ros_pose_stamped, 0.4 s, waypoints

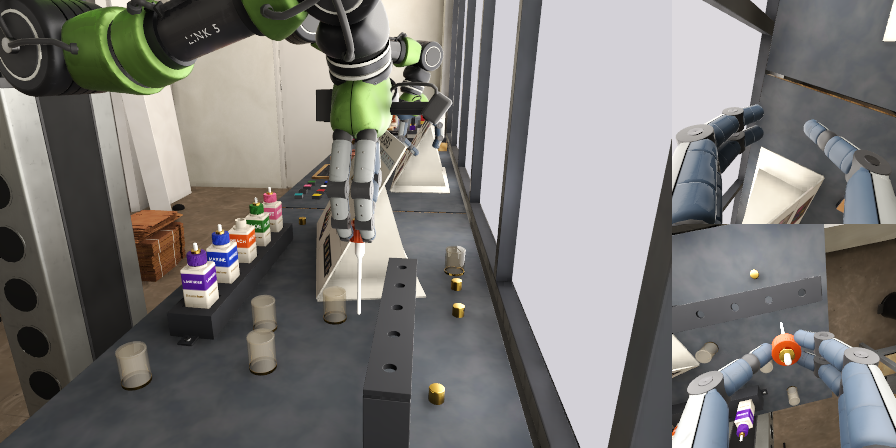R 489 -269 230, 0 -12 -99, -10 -99 12, 19, tips 0 -18 144, 12 18 146, -12 18 146. L 554 558 180, 34 -1 -94, -93 -17 -34, 40, tips 0 29 146, 12 -28 147, -12 -28 147. Base. Camera 550 -711 377, -18 93 -32, 98 18 -2
right_pose: {position: {x: 0.4892, y: -0.2688, z: 0.2304}, orientation: {x: 0.997, y: -0.048, z: 0.002, w: 0.059}}
right_gripper: {position: 0.0189}
right_thumb: {thumb_x: 0.0000, thumb_y: -0.0179, thumb_z: 0.1443}
right_index: {index_x: 0.0115, index_y: 0.0181, index_z: 0.1461}
right_middle: {middle_x: -0.0115, middle_y: 0.0181, middle_z: 0.1463}
left_pose: {position: {x: 0.5542, y: 0.5580, z: 0.1803}, orientation: {x: -0.752, y: 0.636, z: -0.135, w: 0.110}}
left_gripper: {position: 0.0399}
left_thumb: {thumb_x: 0.0000, thumb_y: 0.0289, thumb_z: 0.1455}
left_index: {index_x: 0.0115, index_y: -0.0283, index_z: 0.1468}
left_middle: {middle_x: -0.0115, middle_y: -0.0279, middle_z: 0.1467}
base: {forward: 0.0000, left: 0.0000, turn_left: 0.000}

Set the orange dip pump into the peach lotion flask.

right_pose: {position: {x: 0.3834, y: -0.1354, z: 0.2607}, orientation: {x: 0.993, y: 0.081, z: 0.000, w: 0.088}}
right_gripper: {position: 0.0041}
right_thumb: {thumb_x: 0.0000, thumb_y: -0.0066, thumb_z: 0.1401}
right_index: {index_x: 0.0115, index_y: 0.0100, index_z: 0.1435}
right_middle: {middle_x: -0.0115, middle_y: 0.0075, middle_z: 0.1428}
left_pose: {position: {x: 0.5534, y: 0.5588, z: 0.1801}, orientation: {x: -0.752, y: 0.636, z: -0.136, w: 0.109}}
left_gripper: {position: 0.0402}
left_thumb: {thumb_x: 0.0000, thumb_y: 0.0292, thumb_z: 0.1453}
left_index: {index_x: 0.0115, index_y: -0.0285, index_z: 0.1471}
left_middle: {middle_x: -0.0115, middle_y: -0.0282, middle_z: 0.1472}
